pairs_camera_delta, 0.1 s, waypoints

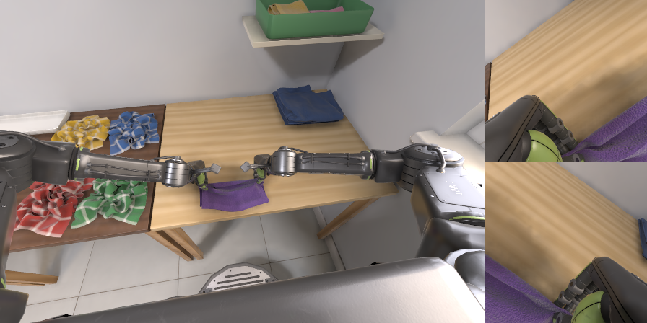R 56 60 718, -11 67 73, -20 -74 65, 2, tips 15 29 124, 21 46 124, 3 47 125, -13 47 121, -27 49 110. L -142 78 706, 14 65 74, 7 74 -67, 5, tips 20 -23 124, 21 -43 123, 3 -43 123, -12 -47 122, -27 -48 109. Base. Head -8 54. Camera 1429, 0 -59 -81

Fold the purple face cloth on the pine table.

R: position x=-1 y=-3 z=+3 rotation rx=-0.2 ry=+0.2 rz=-0.2 grip=-2 thumb thumb_x=+4 thumb_y=+28 thumb_z=-10 index index_x=-3 index_y=-16 index_z=-8 middle middle_x=+1 middle_y=-8 middle_z=-5 ring ring_x=+0 ring_y=+0 ring_z=+0 little little_x=+0 little_y=+1 little_z=+0 | L: position x=-1 y=-3 z=+3 rotation rx=-0.4 ry=-0.3 rz=+0.3 grip=-5 thumb thumb_x=-2 thumb_y=-25 thumb_z=-8 index index_x=-2 index_y=+12 index_z=-6 middle middle_x=+1 middle_y=+4 middle_z=-2 little little_x=+0 little_y=+0 little_z=+0 | base forward=+0 left=+0 turn_left=+0.0 | head pan=-0.1 tilt=-0.2
